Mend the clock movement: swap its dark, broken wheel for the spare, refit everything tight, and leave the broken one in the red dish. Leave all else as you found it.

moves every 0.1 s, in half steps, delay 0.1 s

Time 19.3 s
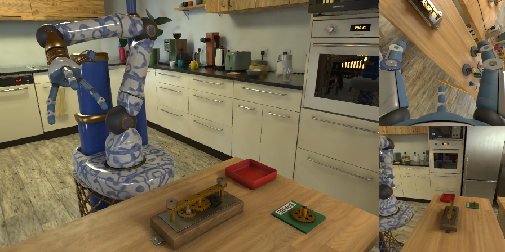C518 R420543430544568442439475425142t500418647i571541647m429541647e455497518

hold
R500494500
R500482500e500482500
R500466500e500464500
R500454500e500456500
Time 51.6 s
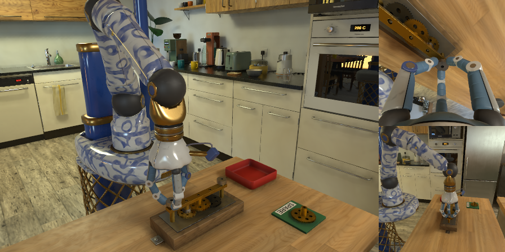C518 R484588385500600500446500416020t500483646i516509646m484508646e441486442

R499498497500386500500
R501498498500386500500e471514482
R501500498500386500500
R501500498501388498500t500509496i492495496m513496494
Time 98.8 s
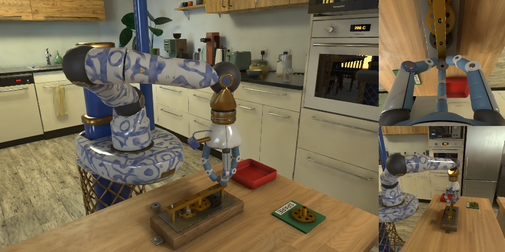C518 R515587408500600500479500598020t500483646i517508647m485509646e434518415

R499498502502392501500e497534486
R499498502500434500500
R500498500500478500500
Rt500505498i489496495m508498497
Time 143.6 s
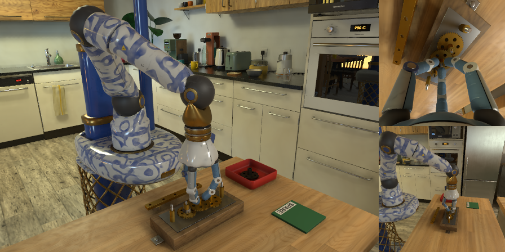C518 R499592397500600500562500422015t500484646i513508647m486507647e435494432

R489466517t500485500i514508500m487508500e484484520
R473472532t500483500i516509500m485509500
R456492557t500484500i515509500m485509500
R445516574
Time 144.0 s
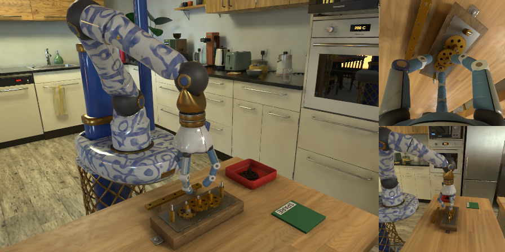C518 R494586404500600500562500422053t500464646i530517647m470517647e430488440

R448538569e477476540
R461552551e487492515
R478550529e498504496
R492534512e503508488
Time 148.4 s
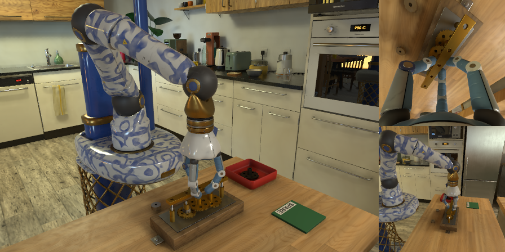C518 R500588395500600500561500421021t500479647i515509645m485509646e435493433

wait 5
R498500499
R497502498
hold
R500504500
R500506500
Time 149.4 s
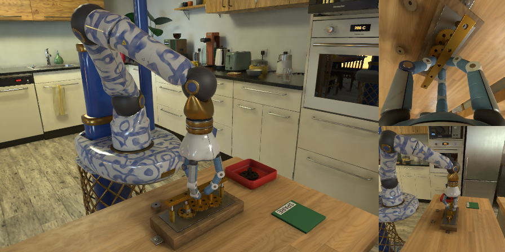C518 R500588395500600500561500421021t500479647i515509645m485509646e435493433

R500508500
R500508500
R500508500
R499508502e497508493
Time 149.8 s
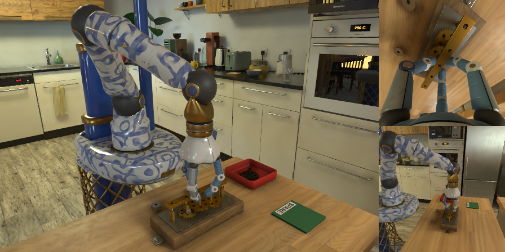C518 R500590395500600500561500421021t500479647i515508645m485509646e436494432

R499508502
R500508500
R500506500
hold
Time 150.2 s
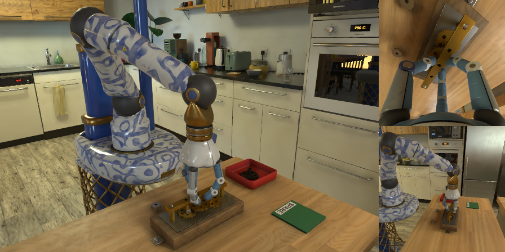C518 R500593395500600500561500421021t500479647i515508645m485509646e435495431

hold
R500500500t500506498i500497500m501496499
Rt500502499i500499500m500499500
Rt500499500i501500500m499500500
R500498500t500499500i501501500m499501500
R500494500t500498500i502501500m498501500
R500488500t500498500i503501500m497501500
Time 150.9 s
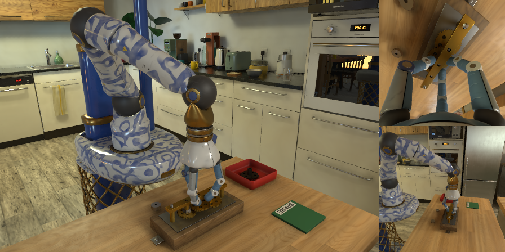C518 R500593395500600500561500421023t500477647i515509646m485510646e435495431

R500480500t500495499i506503500m493503500
R499474504t500490500i511506501m488506501
R498470518t500492500i510506501
R495474535
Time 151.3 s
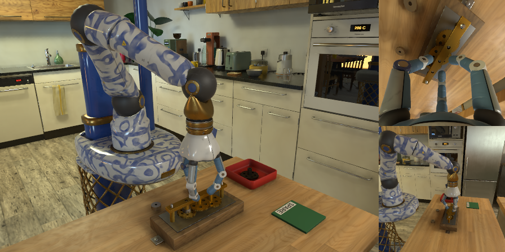C518 R500587397500600499561500421044t500468647i525514646m475514647e435492434

R492490565t500499500i504502500
R489508587e490466544
R487516597m499501500e490468546
R488522596e497472544
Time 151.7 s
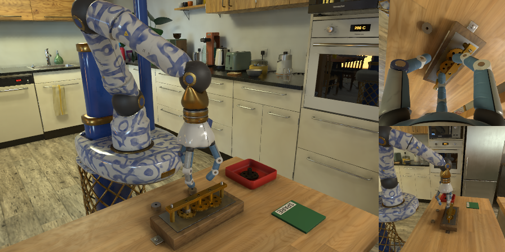C518 R498587411500600499561499421049t500467647i528516646m472516647e433487441

R490540578
R493556553503498499500
R496550527
R499534509
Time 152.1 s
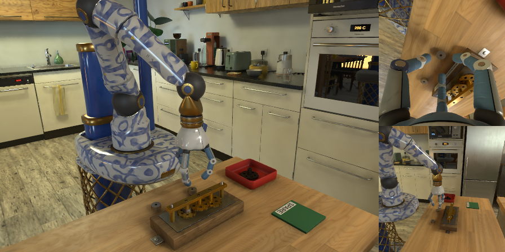C518 R495598427500600500562500422050t500467647i529516646m471517647e435483446

R499516502
R500506500
hold
hold
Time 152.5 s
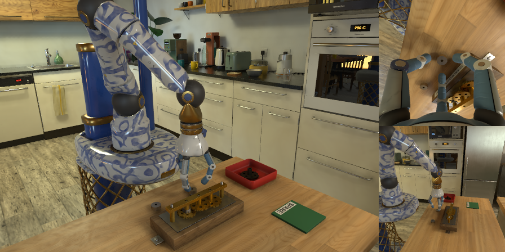C518 R495600427500600500562500422050t500467647i529516646m471517647e436484444

R498512499t500503500i498499500m503498500
R498526499t500505500i496498500m505497500
R501528498t500505500
R501522498t500505500i496498500m505497500
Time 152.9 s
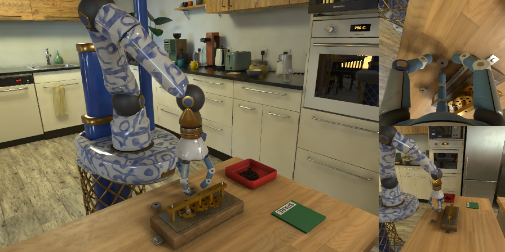C518 R495604426500600500562500422044t500470647i526515646m474515647e437485443

R500514500t500505500i496498500m505497500
Rt500505500i496498500m505497500
Rt500505500i496498500m505497500
Rt500505500i496498500m505497500
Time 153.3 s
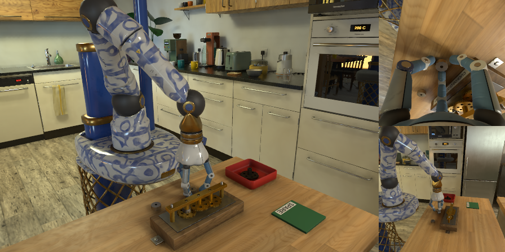C518 R495606426500600500562500422032t500476647i522513646m480512647e439487440

Rt500505500i496498500m505497500
Rt500505500i496498500m505497499
Rt500505500i496497500m506497499
Rt500500499i496497500m501499499
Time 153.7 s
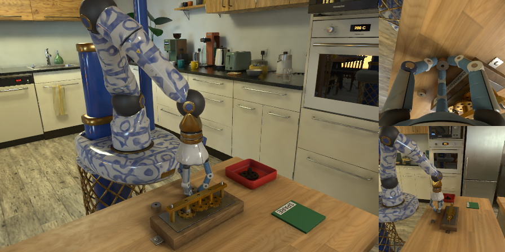C518 R495606426500600500562500422022t500482647i518511647m485509647e439487441

Rt500503498i497498498m504497498
Rt500507497i493496496m508495496
R500498500t500506498i495497497m507496497
R500494500
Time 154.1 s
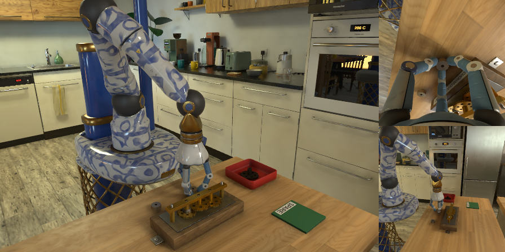C518 R495606426500600500562500422020t500483646i517510646m485508647e439487441

R498488499
R498482499
R500478500500496500500
R502476501500480500500e483498503
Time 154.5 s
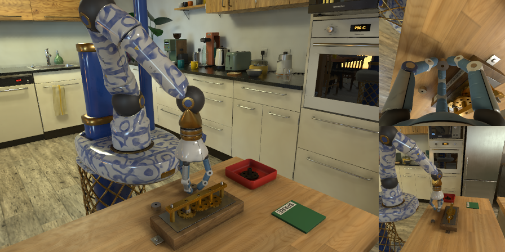C518 R495603426500600500563500422020t500483647i517510646m485508647e437485443

R500474500500456500500e475504498
R501470498500432500500e467510492
R503464499500414500500t500505498i494497497m507496497e461516486
R505460496500404500500t500506498i493496497m508496496e460520480
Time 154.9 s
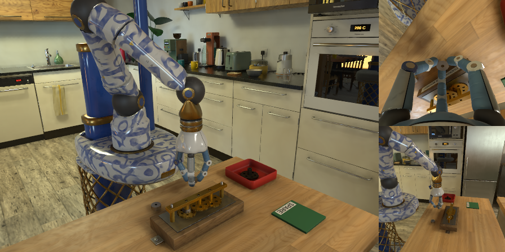C518 R496597426500600500588500452020t500483647i517510646m485508647e432486442

R506460492502400501500t500507497i492496496m509495495e463528472
R510464490502400501500e469534467
R512468489500402500500m508495496e476538464
R513474487500402500500e484540460
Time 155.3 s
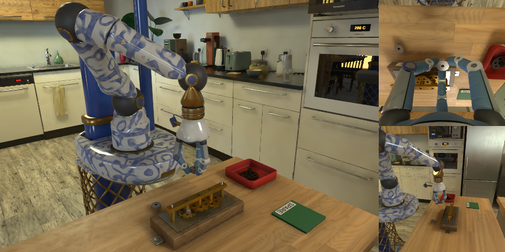C518 R497588424500600500597500526020t500483646i517510646m486508646e424492437

R517478485500400500500e490544457
R520484482500400500500e499546458
R521486480500400500500e504548459
R525490478500400500500e511548459
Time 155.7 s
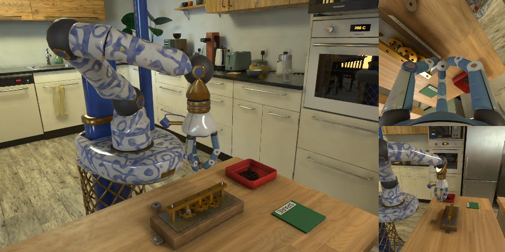C518 R501584421500600500552500585020t500483646i517510646m486508646e422501428

R529494476500402500500e520548460
R531498473500402500500e525546464
R532498471500400500500e527546468
R532498471498400499500e530544470
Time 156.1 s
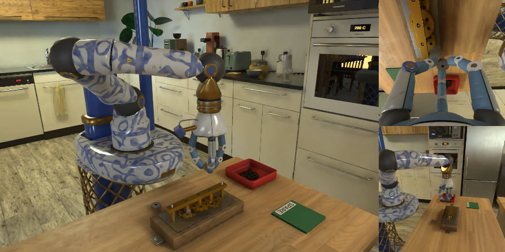C518 R507582415500600501479499598020t500483646i517510646m486508646e425512419

R532500471498402499500e530542474
R526506476500406500500e525538478
R518512484500416500500e518534484
R508514491498442499500e508526488
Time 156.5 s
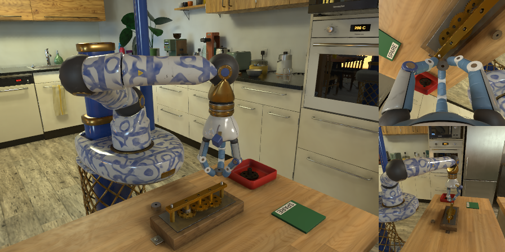C518 R514584409500600501415499553020t500483646i517510646m486508646e433524412

R502514497498468499500e500518493
R500510500500486500500t500505498i494496497m507497497e499506497
Rt500504499i495496498m506498498
Rt500504498
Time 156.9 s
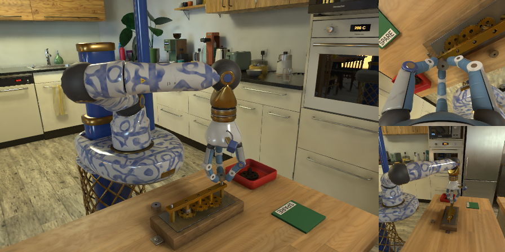C518 R515586409500600500408500540020t500483646i517510646m486509647e433526411

hold
Rm506497497
hold
hold
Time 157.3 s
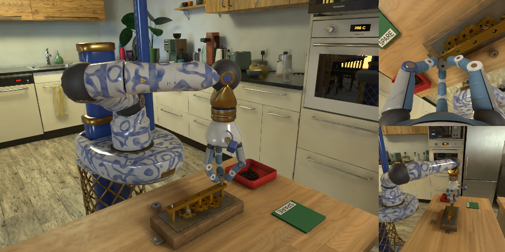C518 R514586409500600500408500540020t500483646i518510646m486509647e433526411

hold
R502500501
R502500504i493497497
R502502504
hold
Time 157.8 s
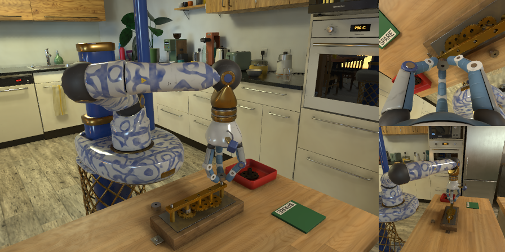C518 R515586409500600500408500540020t500483646i518510646m486509647e434526411

R500504500
R500506500
R500506500
R500506500
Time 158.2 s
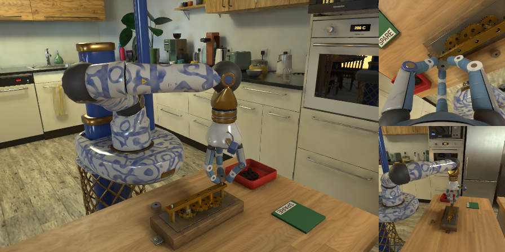C518 R515587409500600500408500540020t500483646i518510646m486509647e434526411

R500506500
Rm505496498
R500498500t500505498i492497497m506496497
hold
hold
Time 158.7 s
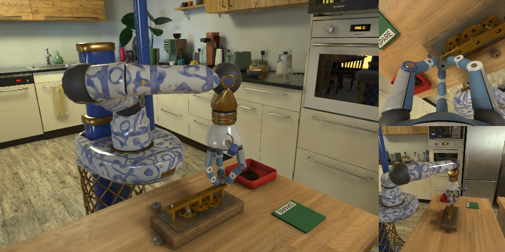C518 R515588409500600500408500540020t500483646i518510646m486508646e434526411

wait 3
R500500500500550500500m505497497
R500500500500600500500m506496497e500474510
R500500500500616500500
R501500498499616502500t500506498i491496496m507496497e504466515
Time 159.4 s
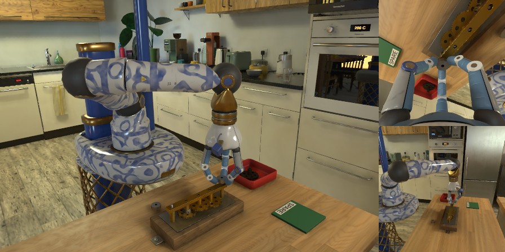C518 R515588409500600501446500584020t500483646i518510646m486508646e434521413

R501500498499618502500t500507497i489496495m508495496
R501500498499618502500t500508497e505464518
R498498499498616499500
R500498500500616500500e505464521
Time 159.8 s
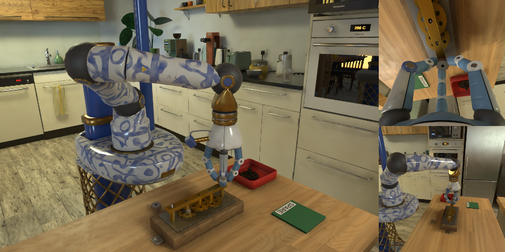C518 R515588408500600500532500595019t500483646i517510646m486508646e435513417

R500498500500616500500
R498500499499616502500e511462522
R498498499499618502500
R500498500500618500500e514464526
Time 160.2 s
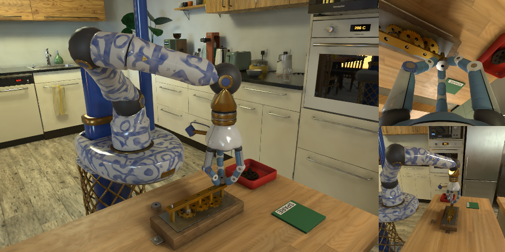C518 R514588408499600500594501535019t500483647i517510646m486508646e437505422

R499498502500618500500
R499498502500618500500e516464530
R501498503500616500500
R501498503500616500500e520468531
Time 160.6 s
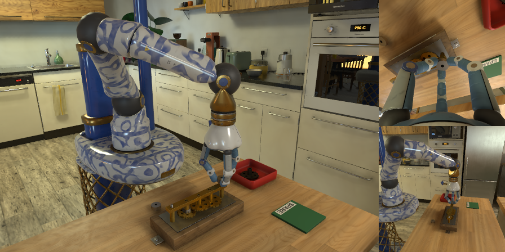C518 R514588408499600501591501458019t500483647i517510646m486508646e440499427

R501498503499618502500
R501498503499618502500i491495496m510497496e524472533
R502498501498616499500
R502498501498616499500
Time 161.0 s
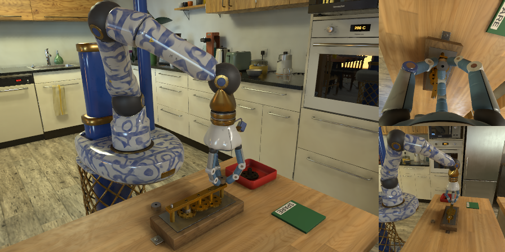C518 R514588409499600501514501401019t500483647i517510646m485508646e446490436

R502498501500618500500e524478529
R503498502499616502500
R502498501499616502500e524484526
R503498502500616500500
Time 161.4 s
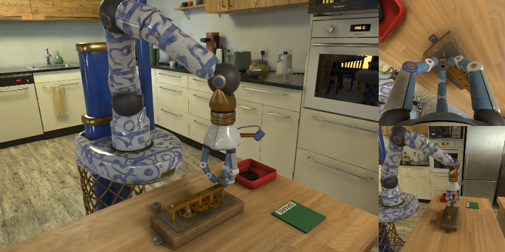C518 R514588409499600501440500420020t500483646i517511646m486509647e451487441

R503498499498618499500
R503498499499610502500e520490521
R502498501499568502500
R500498500500522500500
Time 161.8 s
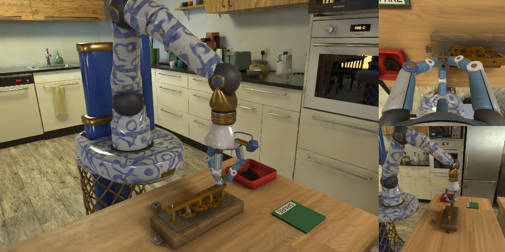C518 R515588409500600501400500492020t500484646i517511646m486510647e456484447

hold
hold
Rt500503499i495497498m504497498
R500498500500498500500t500499500i500500501m501500500
R501498498i501500500m499501500
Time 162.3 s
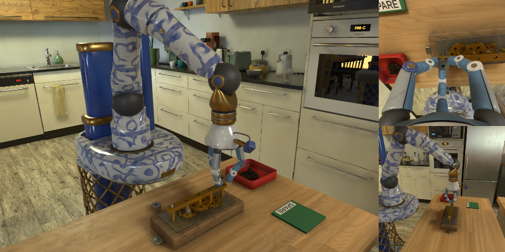C518 R515588409500600501400500494020t500483647i518511647m486509647e456484447

R499500497498488499500t500498500i501501500m499501500
R499500497498448499500i502501499m498501499
R499500497500406500500t500497500i503501500e480510479
R499500497500388500500t500497500i502501500m498502499
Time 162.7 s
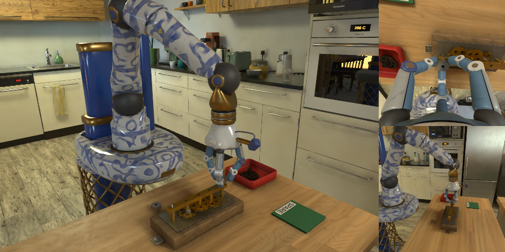C518 R515588409500600500406500466025t500481647i519512646m482511647e455484446

R498500499500384500500i501500500
R499500502500384500500i499500500m499502500e476516471
R500500500500382500500t500498500m498501500
R498500499500384500500e475522469
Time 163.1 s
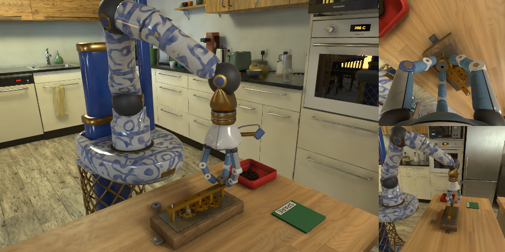C518 R515588408500600500477500403029t500478647i520512647m481513646e449488439

R499500502502384501500i500499500m499499500
R500500500502384501500t500499500e476528467
R501500498500384500500
R500500500500382500500e476530467
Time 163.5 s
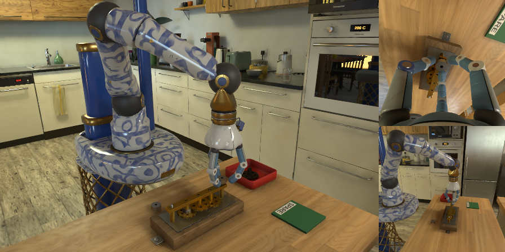C518 R515588409500600500552500415031t500477647i520512647m480512646e445492434

R499500502502384501500
R500502500502384501500e479536466
R500502500500384500500
R500500500501384498500e481538470
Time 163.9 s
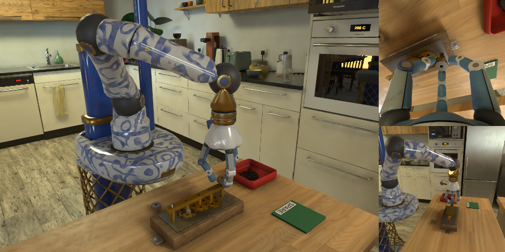C518 R515588409500600500599500487031t500477647i520512647m480512646e440499427

R500500500500382500500
R500500500500384500500e486540471
R499500502502384501500
R500500500500384500500e490540476
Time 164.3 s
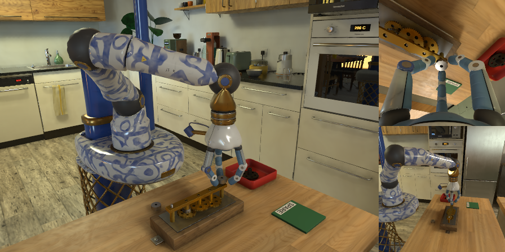C518 R514588409500600500564500577031t500477647i520512647m480512646e435510419

R500502500500384500500
R499500502500382500500e493540478
R500500500500384500500
R500500500500384500500e497536483
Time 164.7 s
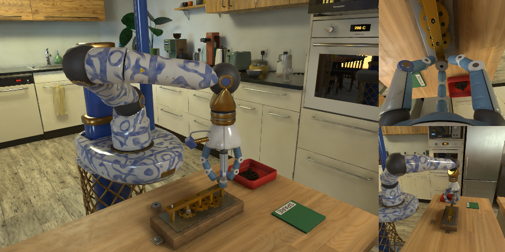C518 R515588409500600500492500600031t500477647i520512647m480512646e434516415

R502500501500382500500
R500500500500382500500e500536486
R500500500500392500500
R500500500500434500500
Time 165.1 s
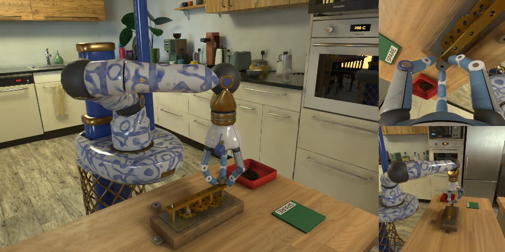C518 R515588408500600500413500549031t500477647i520512647m480512646e433526411

R499500502500476500500
hold
R500500500
Rt500503500i498499500m502499500
R500500500500502500500t500505500i496498500m504498500
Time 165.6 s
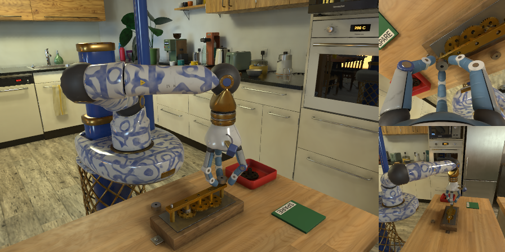C518 R515588409500600500408500539031t500477647i520511647m480512646e433526411

R500500500500504500500t500505500i496498500
Rt500505500i496498500m504498500
R500498500500502500500t500505500i498499500m504497500
R500498500500502500500t500501499m501499499
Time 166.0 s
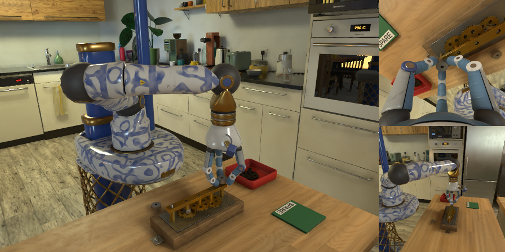C518 R515588409500600500409500541022t500482647i517510647m484510647e433526411

R500500500500510500500t500504497i494497497m505497497
R500500500500552500500t500508496i490494495m509495495e501492503
R500500500500594500500t500507497i491495495m507495496
R500498500500612500500e501468513
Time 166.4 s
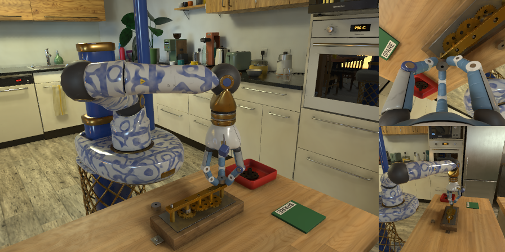C518 R515588409500600500431500572020t500483646i517509646m485510646e433523412

R500498500500616500500t500507497i490495495m508494496
R500498500500616500500t500508496i489495495m509493495e505462518
R499498502499618502500t500509496i489494495e505464518
R500498500499618502500
